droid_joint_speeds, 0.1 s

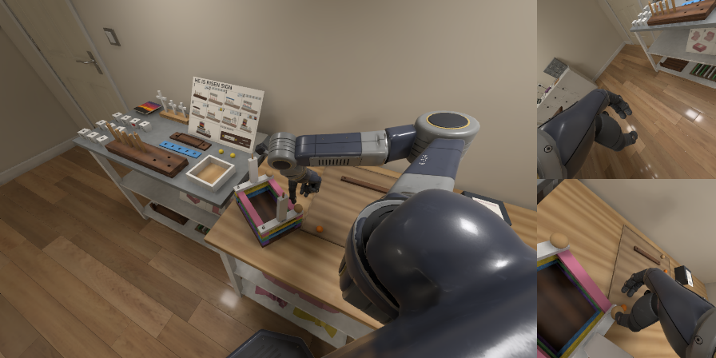R joints 68 92 -101 112 67 -100 121, 379 -359 148, -15 11 -98, 19 -97 -14, 37, tips 15 20 124, 24 73 125, 6 73 126, -10 40 66, -21 39 59. L joints 87 56 -49 118 58 -102 12, 386 410 251, 0 0 -100, -99 -17 0, 32, tips 15 -23 124, 23 -70 125, 7 -70 125, -10 -40 66, -22 -39 59. Torso joints 610. Base. Head -34 46. Camera 99 -45 652, 57 -39 -72, -56 -83 0

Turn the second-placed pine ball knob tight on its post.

[0.00, -0.01, 0.00, 0.09, 0.00, -0.04, 0.08, 0.61, 0.000, 0.000, 0.000, 0.000, 0.000, 0.000, 0.000, 0.000, 0.000, 0.000, 0.000, 0.000, 0.000, 0.000, 0.000, 0.00, 0.00, 0.00, 0.00, 0.00, 0.00, 0.00, 0.66, 0.000, 0.000, 0.000, 0.000, 0.000, 0.000, 0.000, 0.000, 0.000, 0.000, 0.000, 0.000, 0.000, 0.000, 0.000, 0.000, 0.000, 0.000, 0.00, 0.00, 0.00]
